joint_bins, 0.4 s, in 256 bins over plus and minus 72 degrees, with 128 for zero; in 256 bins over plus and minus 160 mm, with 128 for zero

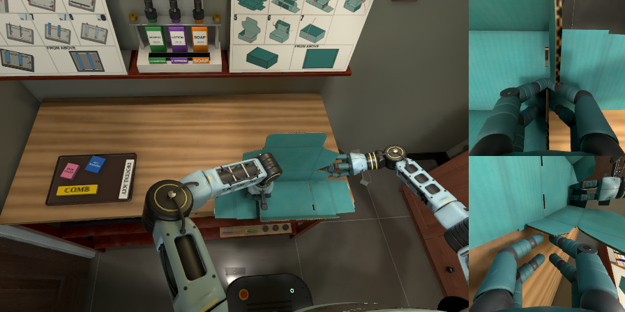R joints 45 42 -57 60 -52 67 84, 541 -171 821, 8 88 -47, 4 47 88, 6, tips 19 -12 131, 19 11 131, -19 11 131, -19 -11 131. L joints 85 29 -110 94 82 -67 -23, 464 100 796, 3 0 -100, 1 100 0, 0, tips 18 6 130, 19 -4 129, -19 -5 130, -19 8 130. Torso joints 678. Base. Camera 170 249 1637, 47 -9 -88, -7 -100 6

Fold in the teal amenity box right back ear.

103 150 132 175 133 87 140 14 128 128 128 128 128 128 128 128 128 128 128 128 128 128 128 128 128 128 128 0 128 128 128 128 128 128 128 128 128 128 128 128 128 128 128 128
